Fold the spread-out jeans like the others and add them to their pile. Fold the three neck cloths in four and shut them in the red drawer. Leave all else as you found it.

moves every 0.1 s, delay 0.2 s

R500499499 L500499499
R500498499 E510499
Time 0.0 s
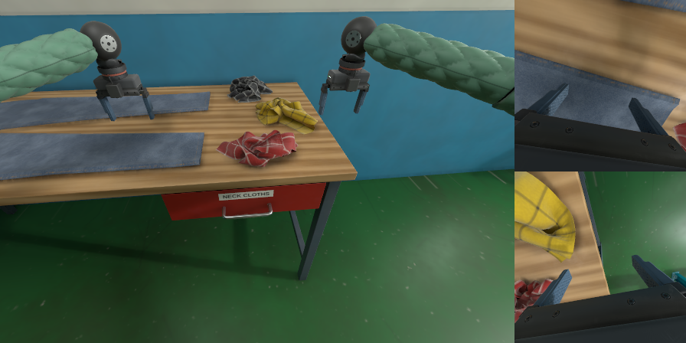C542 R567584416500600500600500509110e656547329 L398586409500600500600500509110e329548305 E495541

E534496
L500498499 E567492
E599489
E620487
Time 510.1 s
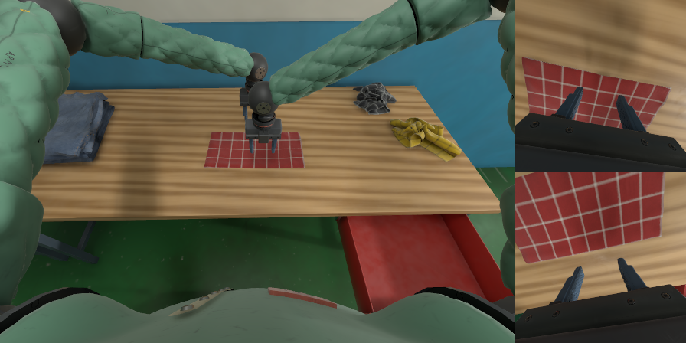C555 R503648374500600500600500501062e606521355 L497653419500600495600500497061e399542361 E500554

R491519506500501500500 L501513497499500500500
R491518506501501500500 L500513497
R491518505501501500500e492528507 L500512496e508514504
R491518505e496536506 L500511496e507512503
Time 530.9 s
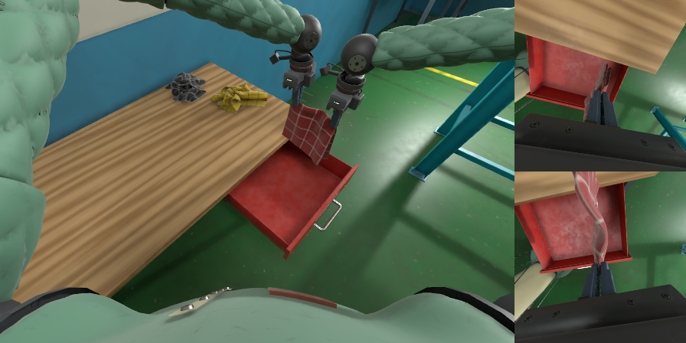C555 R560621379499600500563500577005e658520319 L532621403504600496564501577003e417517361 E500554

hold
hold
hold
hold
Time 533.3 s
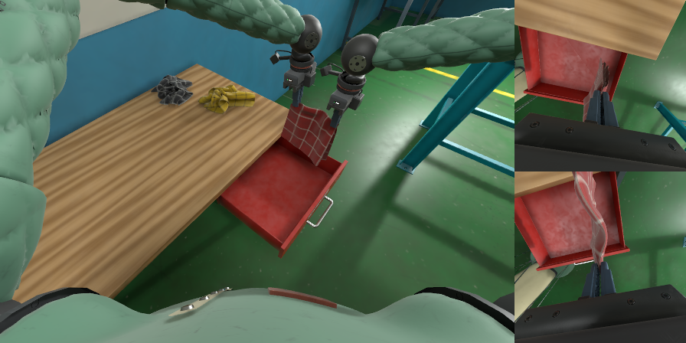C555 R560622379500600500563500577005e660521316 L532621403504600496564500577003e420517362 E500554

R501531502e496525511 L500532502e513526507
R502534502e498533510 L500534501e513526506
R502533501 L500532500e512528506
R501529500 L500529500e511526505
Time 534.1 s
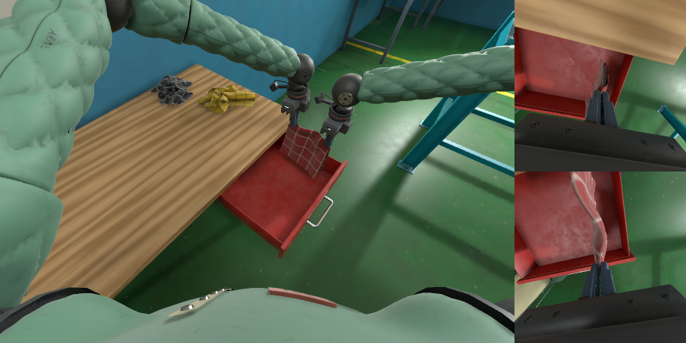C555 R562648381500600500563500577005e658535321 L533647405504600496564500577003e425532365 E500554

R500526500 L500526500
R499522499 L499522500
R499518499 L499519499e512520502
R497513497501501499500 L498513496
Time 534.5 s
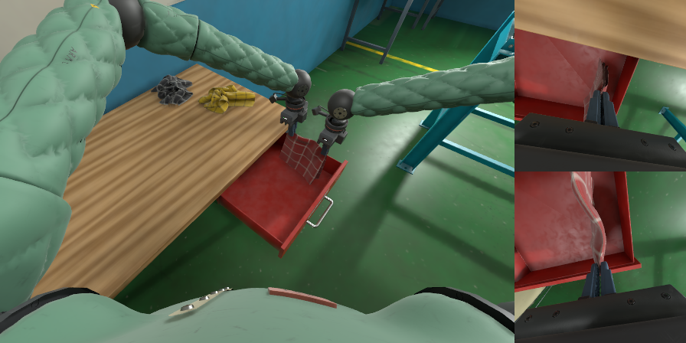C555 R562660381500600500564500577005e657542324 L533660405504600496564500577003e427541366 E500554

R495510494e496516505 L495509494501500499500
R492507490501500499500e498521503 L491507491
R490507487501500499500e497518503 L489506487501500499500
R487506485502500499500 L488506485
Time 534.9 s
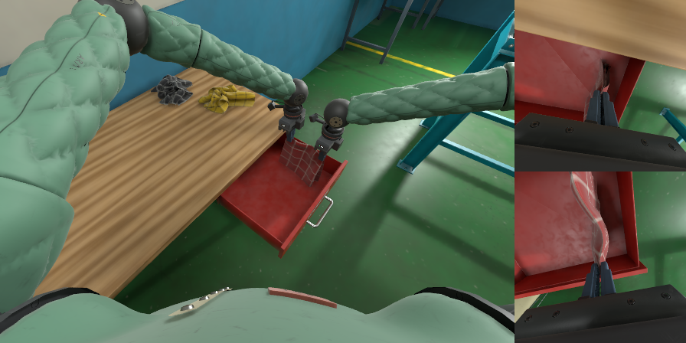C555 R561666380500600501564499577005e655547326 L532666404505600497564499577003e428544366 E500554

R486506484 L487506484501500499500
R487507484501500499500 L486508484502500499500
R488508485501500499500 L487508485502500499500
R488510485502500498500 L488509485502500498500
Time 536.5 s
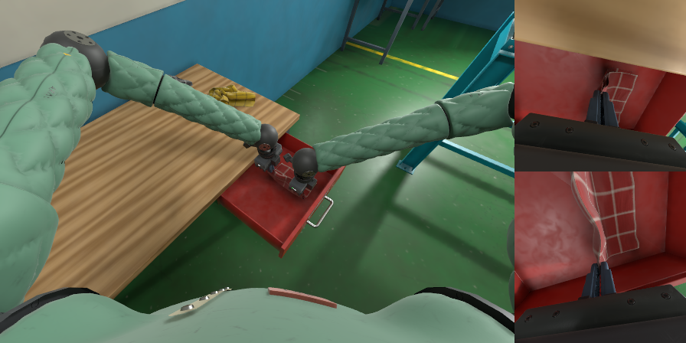C555 R541687356511599513563483576005e642565337 L513687380515598509563483575003e401561362 E500554

R489515486503500498500 L489515486502500498500e483526490
R490514487502500498500 L490514488502500498500e483532488
R490514488502500498500 L490514489503500498500e486528489
R491512490502500498500 L491513489
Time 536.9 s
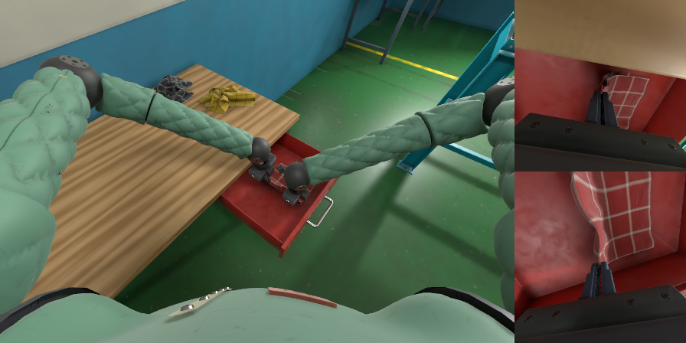C555 R537695351513598517563479575005e636572341 L508694374518598512563479575003e393572358 E500554

R493511491502500498500 L493511490502500498500
R494511492 L494510492e490521490
R494510492501500499500 L494510492501500499500e487528486
R494508492501500499500 L494509493502500499500
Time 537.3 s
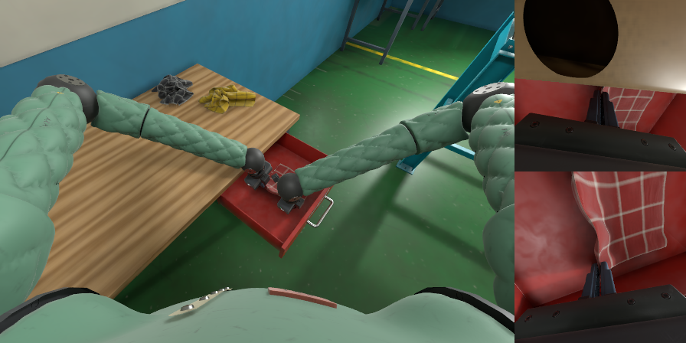C555 R534701347516597519562475574005e630579343 L505700371520597516562475574003e387580354 E500554

R494508493501500499500 L494509493502500499500
R496506495e496512499 L496507495501500499500
R498504497501500500500e500513496 L497504497
Re500508497
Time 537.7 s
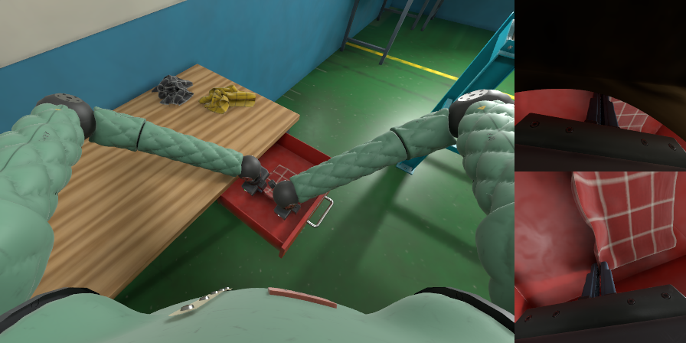C555 R531705344518596520562473574005e627584344 L503705368522596517562473574003e382589349 E500554

R500500499
hold
hold
R499498499500500500504 L500499499500500500510
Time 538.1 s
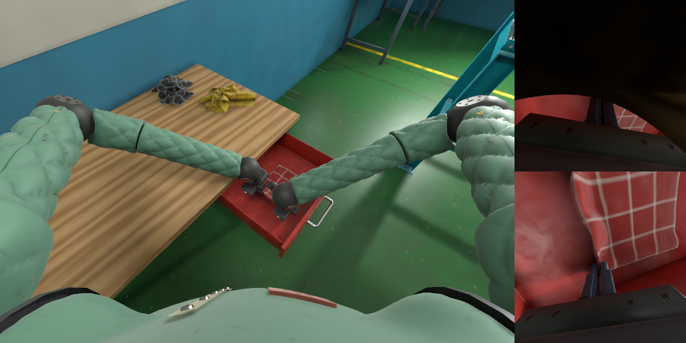C555 R531706344517596521562473574005e627587343 L502705368522596517562473574003e381590348 E500554

L500499499500500500506
R500499499
hold
hold
hold
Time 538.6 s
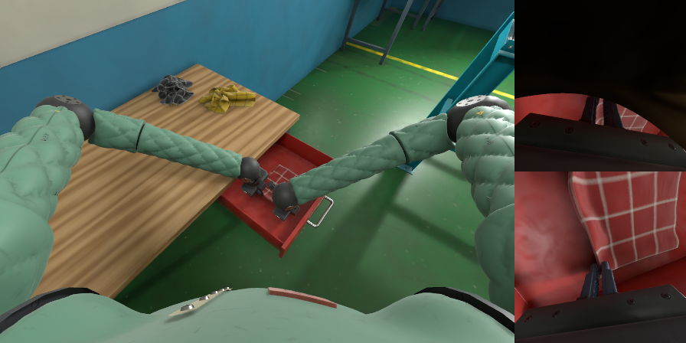C555 R531706344517596521562473574007e627587343 L502706368522596517562473574012e381590348 E500554

R500499499500500499507 L499499499501500500507
hold
R499498499
hold
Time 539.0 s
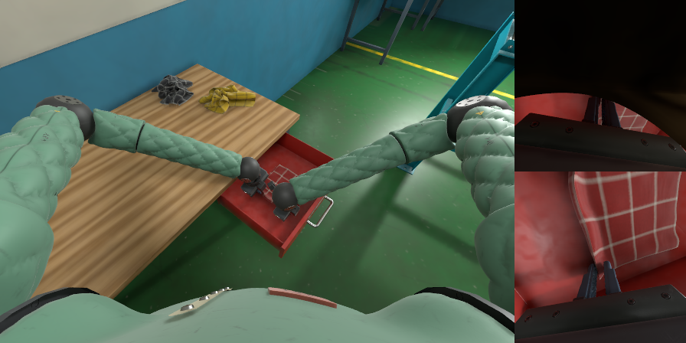C555 R531706343518596521561473574014e627587343 L502706368522596518562472574007e381590348 E500554

R499499499501500500504 L500498498500500500504
R498499497 L498498496
R496498494 L495498494
R493496491 L493496491
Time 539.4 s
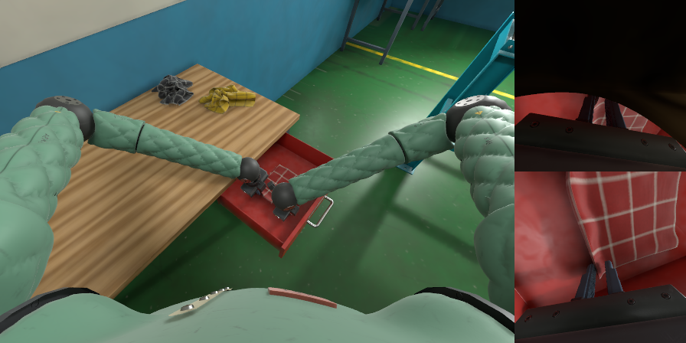C555 R531706343518596521561472574018e627587343 L502706367522596518562472574018e381590348 E500554

R491493488 L491494488
R489489487 L490489487e490494497
R490486488 L490485488e491491498
R494489493 L494489492
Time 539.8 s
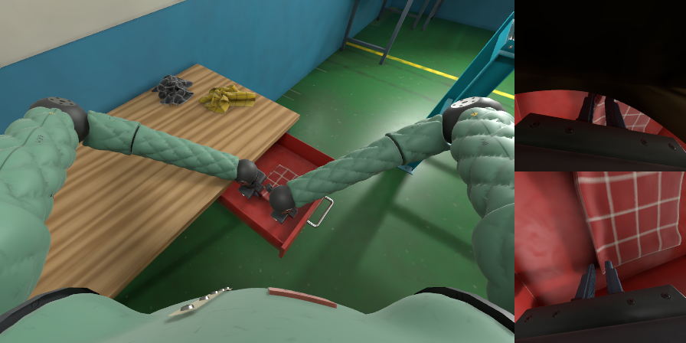C555 R528705340518596522561472574018e625588344 L499704364522596518562472574018e378590346 E500554

R498495497
hold
hold
hold
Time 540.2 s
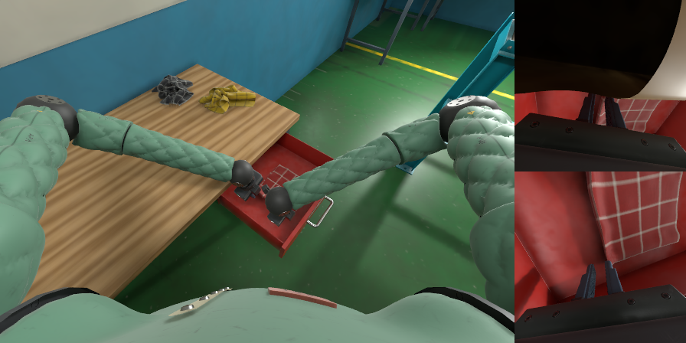C555 R526701337518596522561472574018e624588345 L497701361522596518562472574018e375588346 E500554

hold
hold
R501500499
hold
hold
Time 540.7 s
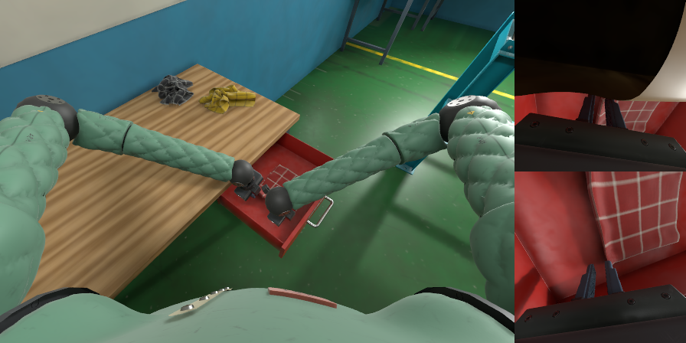C555 R526701337518596522561472574018e624588345 L497701361522596518562472574018e374588346 E500554

hold
R499488499499500501503 L499488499499500500503
R499476498498500502504 L499477498498500501504
R499464498498500502500e510477501 L498465497498500502500e500474508
R499455498497500502500e510471502 L498457496497500503500
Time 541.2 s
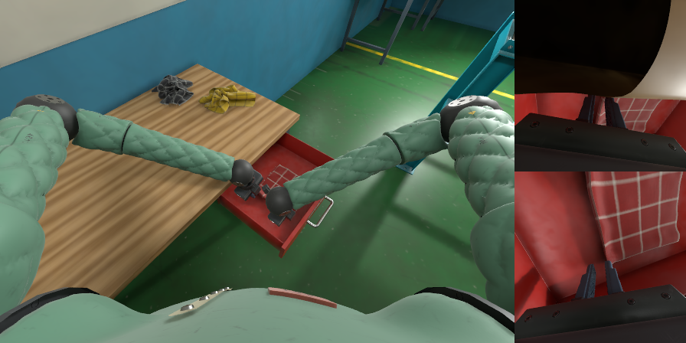C555 R526699337517596521562473574018e625587345 L497699361522596517562473574018e374587345 E500554

R499453498496500503500e512471499 L499454497496500503500
R499456498496500503503e516473497 L499455498496500503505
R499459499497499504500e517475495 L498457499498502504500
R500461501498497506500e521475491 L497457502499505505505
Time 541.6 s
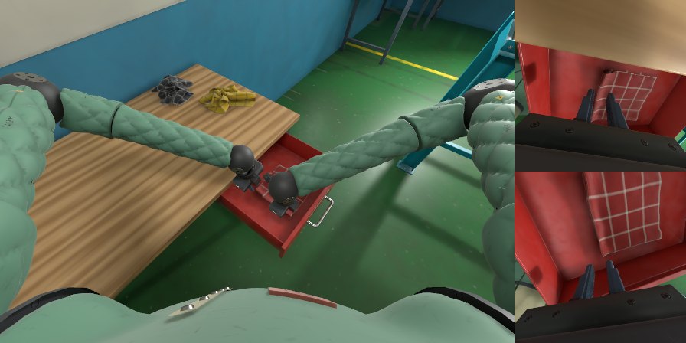C555 R525682336514598517562478575022e630576344 L496682360518597513562478575022e373574348 E500554

R503462506498495509500e528473484 L494456508501508505500
R507463511498494511503 L490454515503510505505
R511465515499494511500 L485456521503511506500
R513466518499494511500 L482458527503511506505
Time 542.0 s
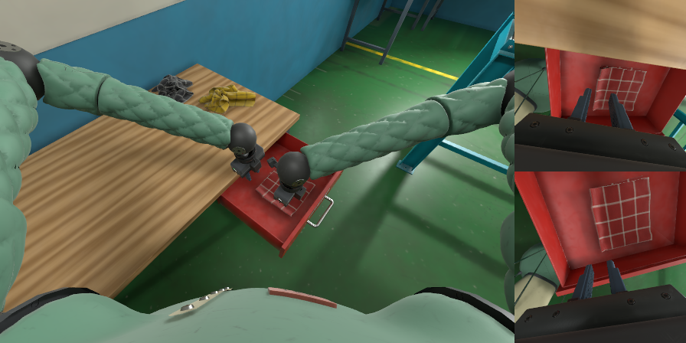C555 R526665338504599513561487578025e640564340 L494663362513599511569483571032e372559350 E500554

R515469520499493511500 L480464531503511506500e492471495
R515473521499493511500e532483468 L479472532504511506503e495474496
R514477520500494511500e527486471 L480481532504510505500e497481497
R512481519502494511500 L482490531503510504500
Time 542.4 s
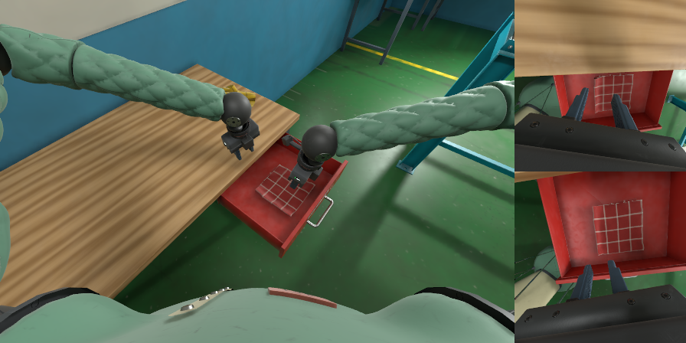C555 R531650346486598511554498584028e656555326 L487646373507599514581486558042e368544348 E500554

R511483518503493511500 L482496532503510503500
R510484517504493511500 L482497532504509503504
R509485517504494511500 L482498534504509503500e500498500
R510485517504494511500 L483498535503509503500e504497502
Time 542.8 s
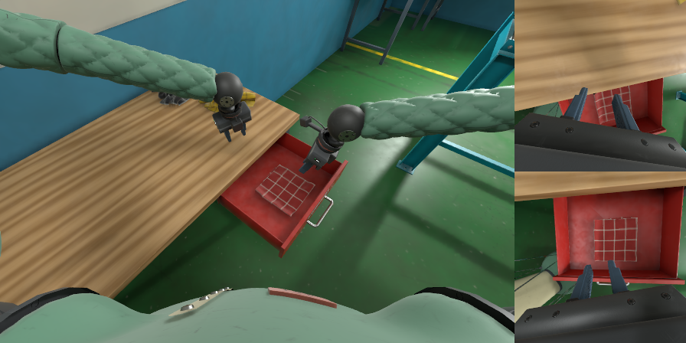C555 R537642354469594510545505589028e668550313 L479641388503598518589489543045e365538346 E500554

R509485518504494511500 L484498536503509503500e503499502
R509486518504494511500 L484498537504509502504e503502502
R509486518504493510500 L483498540504509502500
R509487518504493510500 L482498541503509503500
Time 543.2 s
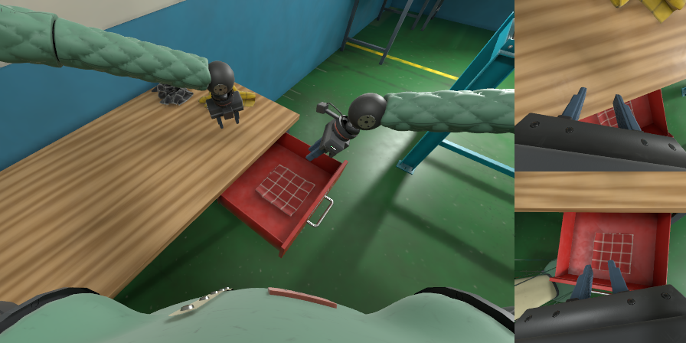C555 R542636363452587512535506593028e675550301 L472640403502597523595491530049e364536345 E500554

R508488518504494511500 L483498542503509503500e508506506
R509490518504494511500 L483498543504509502504e510505507
R509490518504494511500 L483498544504509502500e512505508
R508491518505494511500 L483497546504509503500
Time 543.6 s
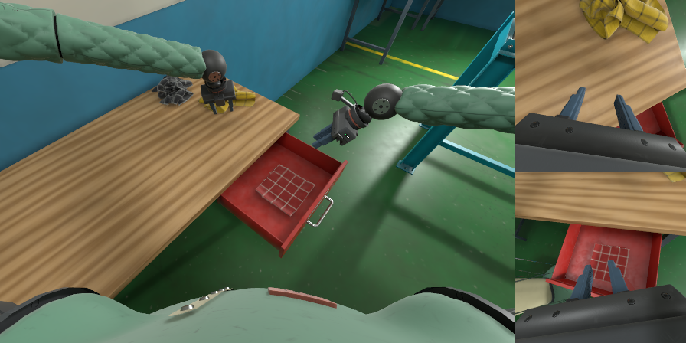C555 R546631371438577511524506597028e679552294 L465640422501596527599494516053e365536346 E500554

R509492518505493511500 L482497548503509503500
R509493517504494510500 L482498548503509502500e516514511
R506495514504495508500 L486499538503507502500e516511510
R503496509503496507500 L489499527503505502503e515509509
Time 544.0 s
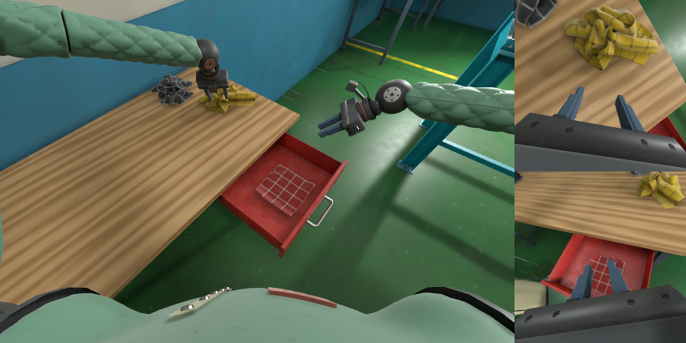C555 R550627380425565509514503599028e681558291 L457640443502595531600498502057e368538348 E500554

R501497503 L493498514502503501500
R500497500 L498497503
hold
hold
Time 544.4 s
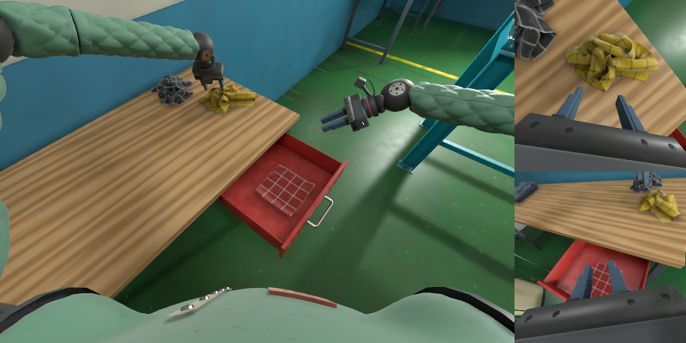C555 R553626384418557507508500600028e680562289 L453640456502594534600500493060e371540349 E500554

hold
hold
hold
hold
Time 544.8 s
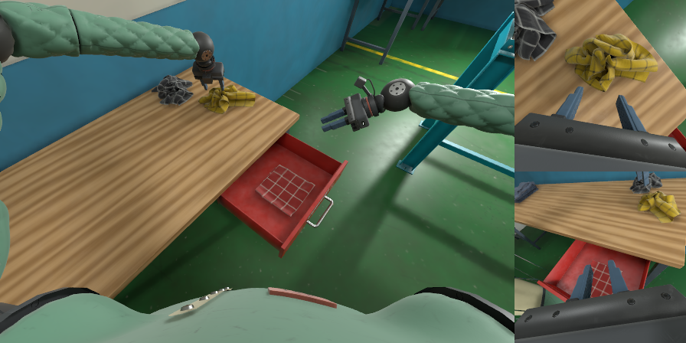C555 R553626384418557507508500600028e680562290 L453640456502594534600500493060e371540350 E500554

R498498498
hold
R498499499
hold
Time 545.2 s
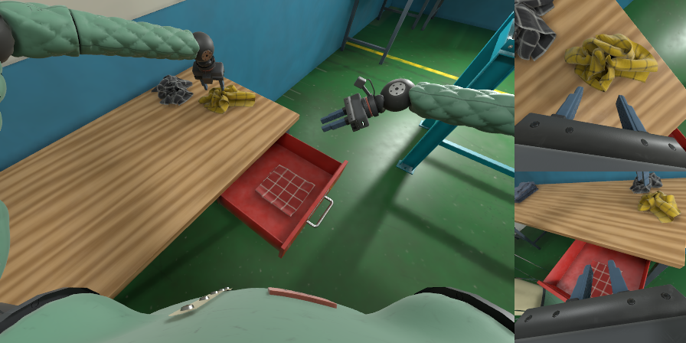C555 R553626384418557507508500600028e680562290 L453640456502594534600500493060e371540350 E500554

hold
L502504503499498500500
L505510507498495500500
L508517510497492499500
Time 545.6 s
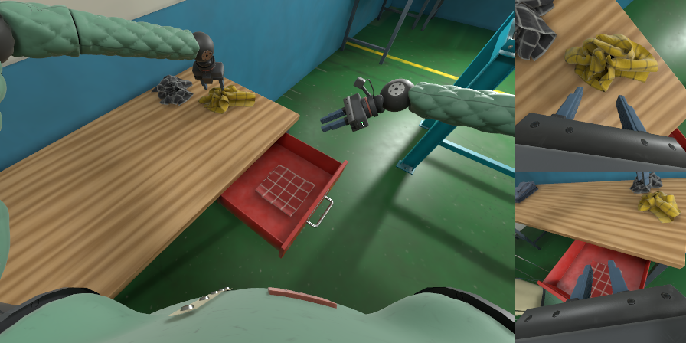C555 R552627384418557507508500600028e680562290 L453640456502594534600500494060e371540350 E500554

L508522512496490499500
L507523511496490500500e534522516
L505520508496491500500e532519514
L502518506498494500500
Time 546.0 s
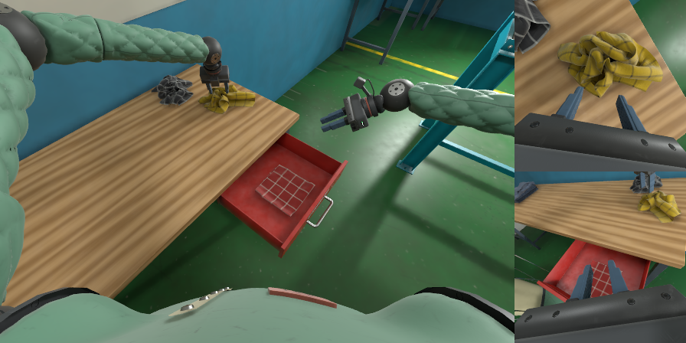C555 R552627384418557507508500600028e680562290 L457649461499596529600499506060e380546354 E500554

L500517504499497500500
L499517503
L500515503
L499516502
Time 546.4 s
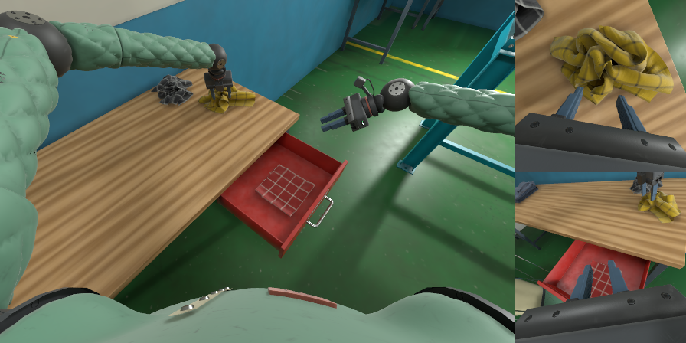C555 R552626384418557507508500600028e680562290 L458658464497597525599500514060e387551358 E500554

L498514503
L498510502
L498506500
hold
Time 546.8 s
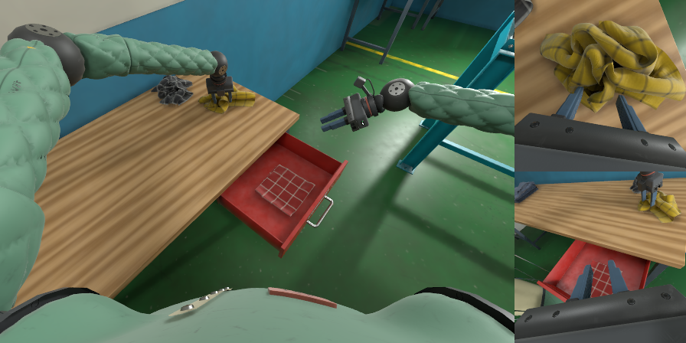C555 R552626384418557507508500600028e680562290 L458665466497597525599500514060e390557358 E500554

hold
L499498499501500500475
hold
hold
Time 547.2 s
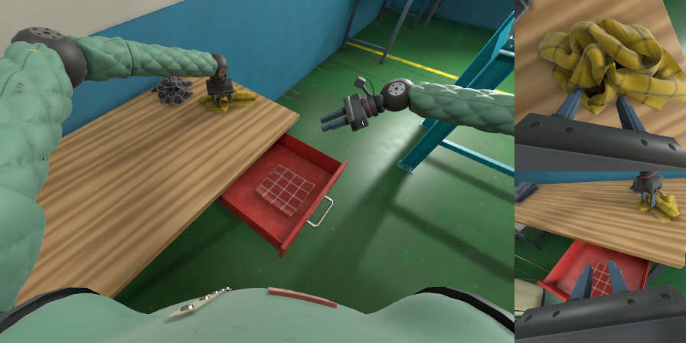C555 R552626384418557507508500600028e680562290 L457666466497597525599500514060e390558358 E500554

hold
hold
hold
L499498499500500500490
L499498499500500500490
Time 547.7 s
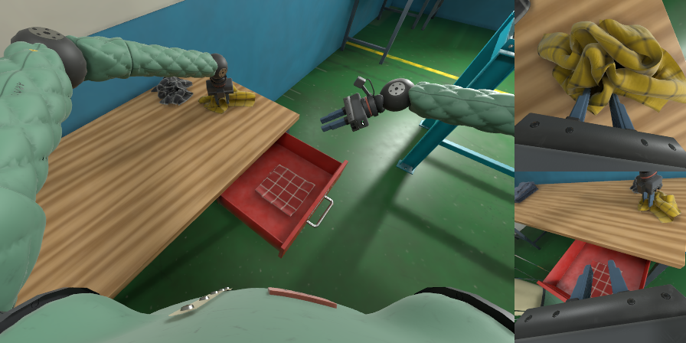C555 R552626384418557507508500600028e680562290 L457666466497597526599500514035e390558358 E500554

L500499498500500500490
L500499498500500500490e512506504
L499499499500500500497
hold
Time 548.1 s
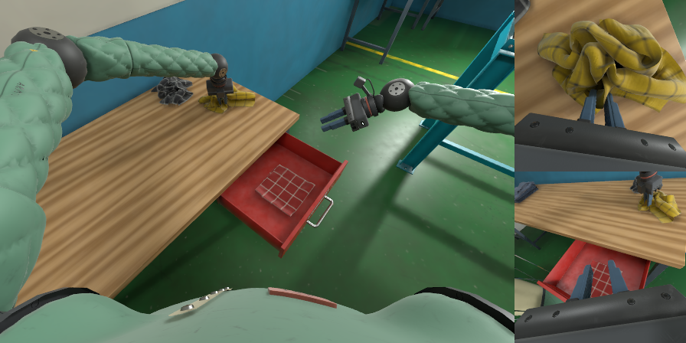C555 R552626384418557507508500600028e680562290 L457666466497597526599500514015e390558358 E500554

hold
L499498499500500500494
L499498499500500500494
L499498499500500500495
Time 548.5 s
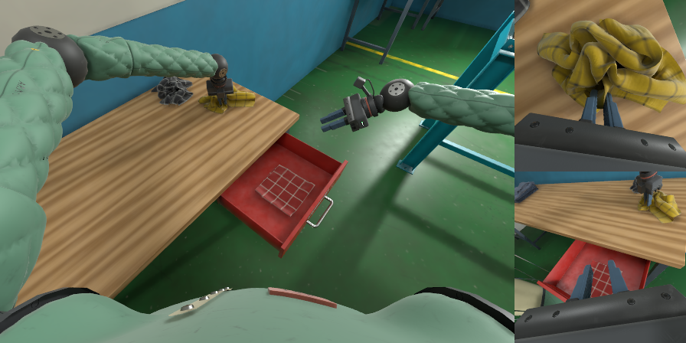C555 R552627384418557507508500600028e680562290 L457667466497597526599500514004e391558359 E500554

hold
hold
hold
hold
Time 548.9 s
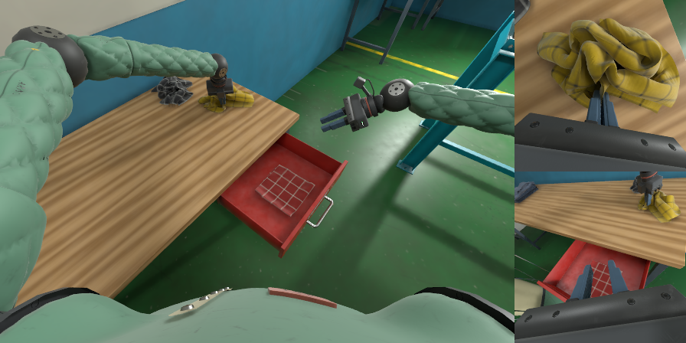C555 R552626384418557507508500600028e680562290 L457666466497597525599500514002e391558359 E500554

hold
L499492498
L499485498
L499477498
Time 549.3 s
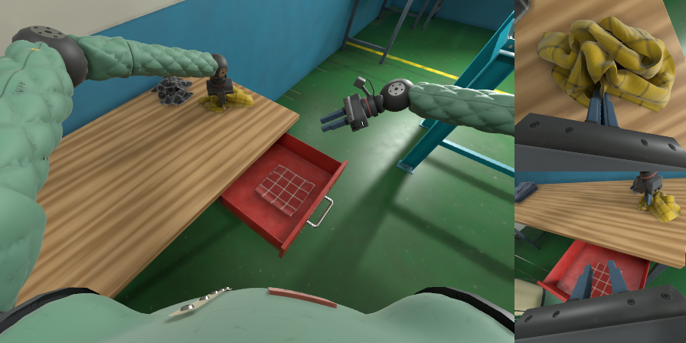C555 R552626384418557507508500600028e680562290 L457666466497597525599500514002e391558359 E500554

L500471498e504492502
Re496501508 L500467498e505488502
L500466497e503487502
L500465497
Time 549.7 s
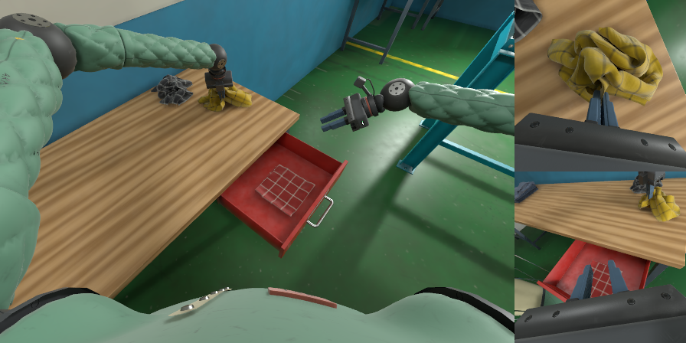C555 R552626384418557507508500600028e680561290 L458656466497597526599500514002e389552358 E500554

L500466496
L500463496500501500500
L501462495500502500500e501486499
L501460495500505500500e501485499
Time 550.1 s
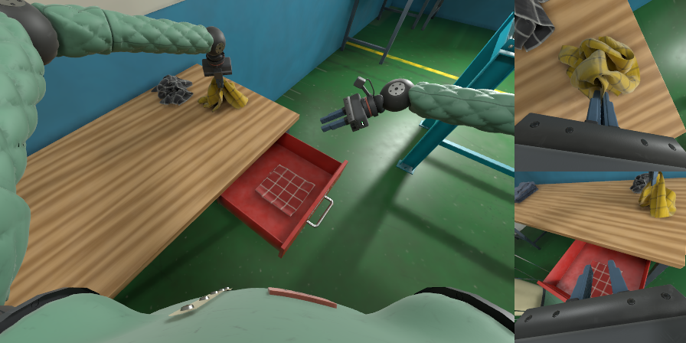C555 R552626384418557507508500600028e680561290 L458641465497597526599500514002e385544357 E500554

L502459493500508500500e500487499
L503458491500509500500e498489498
L504455490500509500500e498486497
L504455488500509500500e498486497
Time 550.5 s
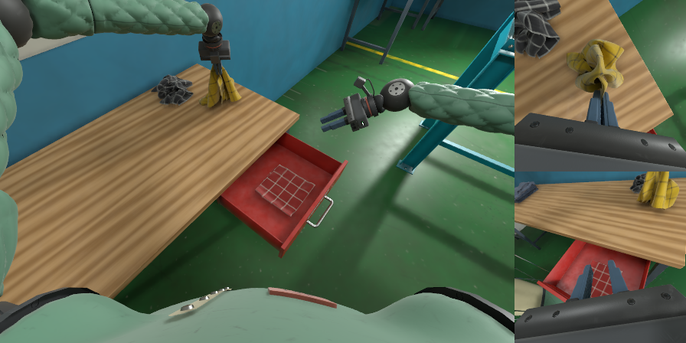C555 R552626384418557507508500600028e680561290 L459624462499597526600500505002e381535354 E500554

L505454486500509500500e498487497
L505453485500509499500e497486496
L505452485499509500500e500483496
L506452483499509500500e501485497
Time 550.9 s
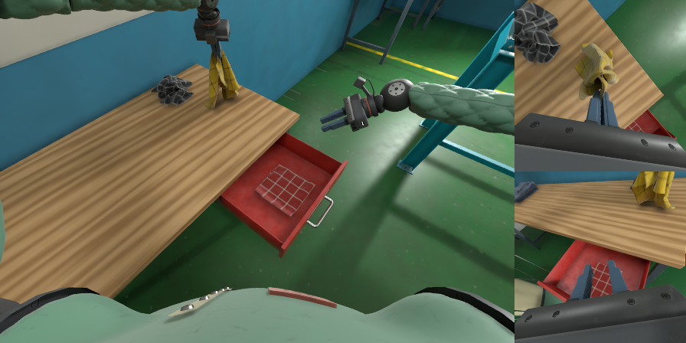C555 R552626384418557507508500600028e680561290 L462605458502596526600500491002e377526351 E500554

L507453482500509500500e500485496
L507455481500509500500e500486496
L507456480500509500500e500487496
L507458480500509500500e501488497
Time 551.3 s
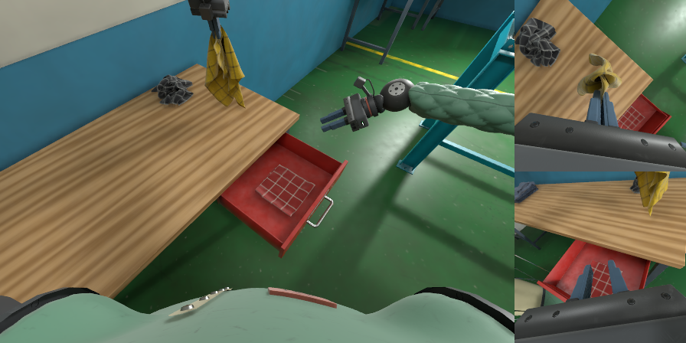C555 R552626384418557507508500600028e680561290 L465585451506597525597500477002e373517346 E500554

L507460479500509500500e501489497
L508461478500510499500e501491497
L508462476499512499500e501491497
L509464474499512500500
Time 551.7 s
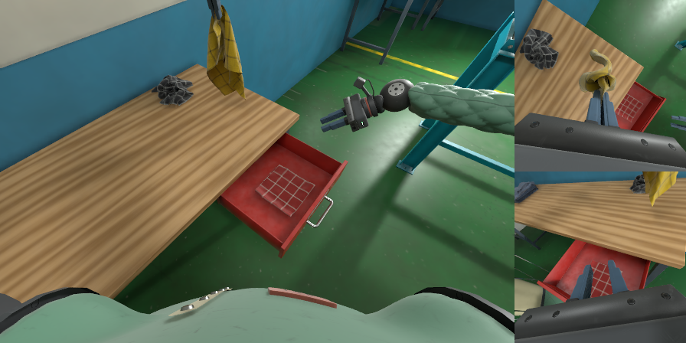C555 R552627384418557507508500600028e680561290 L469567442509596525593500464002e370509342 E500554

L510463471500512500500
L511465468500512500500
L511465466500512500500e501490496
L512466465500512500500e501488495
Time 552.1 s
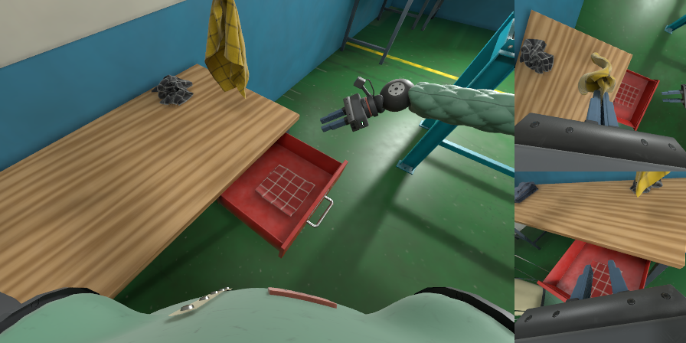C555 R552626384418557507508500600028e680561290 L473553432513597522586500449002e367503338 E500554

L513466462500512500500e501490496
L513468461500512500500e502492497
L513469460499512500500e502491497
L514469458499512499500e503491497
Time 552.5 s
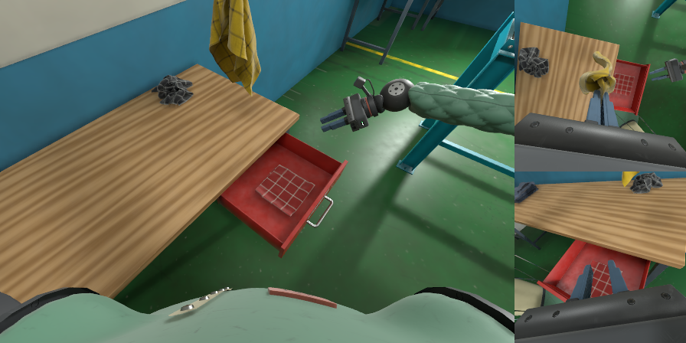C555 R552626384418557507508500600028e680561291 L479537415517596520574501433002e365497334 E500554

L515470458500512499500e504491498
L512475464500510500500
L507483475499506500500
L503492486499503500500
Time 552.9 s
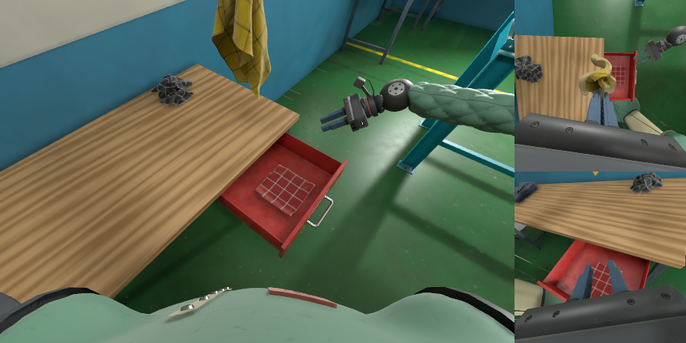C555 R552626385418557507508500600028e680561291 L486524398521596516561500421002e364492330 E500554

L500497496500501500500
hold
hold
L498498498
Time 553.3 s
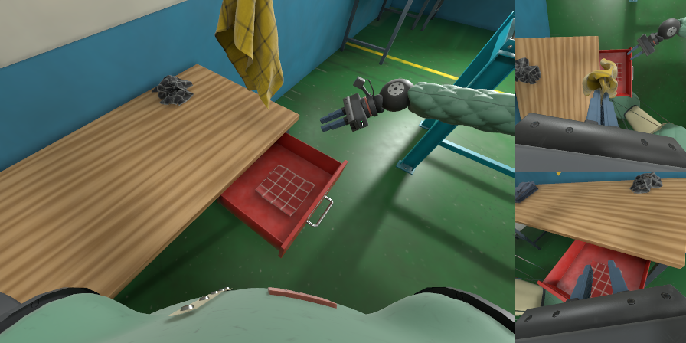C555 R552627385418557507508500600028e680561291 L488521393521597515558500418002e364490330 E500554

hold
L498498497
L498498497
hold
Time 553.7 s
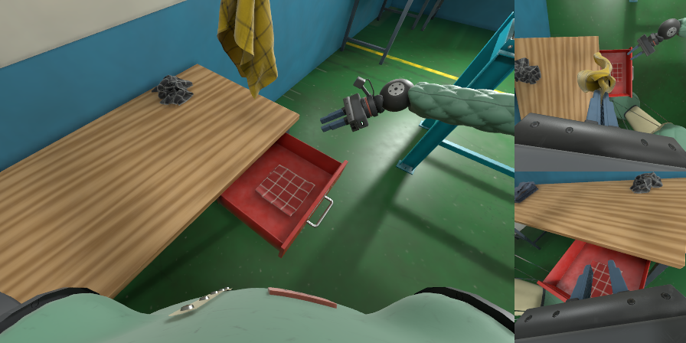C555 R552627385418557507508500600028e680561291 L488521393521597515558500418002e364490329 E500554

hold
hold
hold
hold
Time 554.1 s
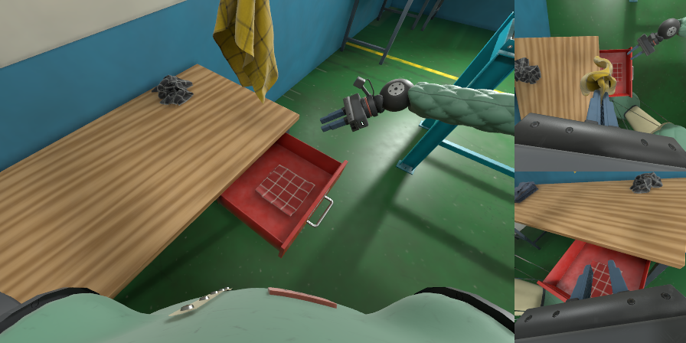C555 R552627385418557507508500600028e680561291 L487521393521597515558500418002e363490329 E500554

hold
hold
hold
hold
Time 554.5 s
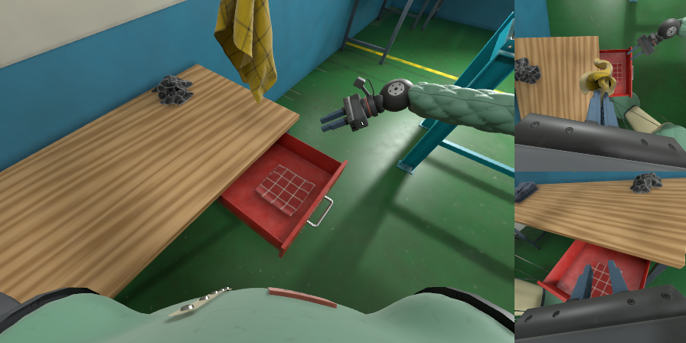C555 R552627385418557507508500600028e680561291 L487521393521597515558500418002e363490329 E500554

hold
hold
hold
hold
